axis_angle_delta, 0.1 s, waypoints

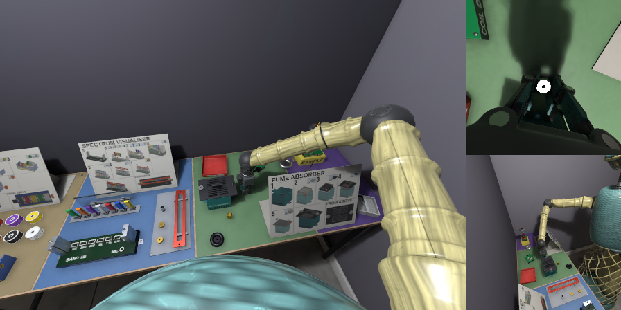R 679 -7 22, -1 0 -100, -94 -34 1, 22. Base. Head 6 46. Camera 131 8 850, 69 7 -72, 10 -99 0

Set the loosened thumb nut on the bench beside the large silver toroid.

position: 0.1 -0.1 2.6; rotation: 0.00 0.00 -1.00 11.0; gripper: 0.0
base: 0.0 0.0 0.0
head: 0.1 0.0
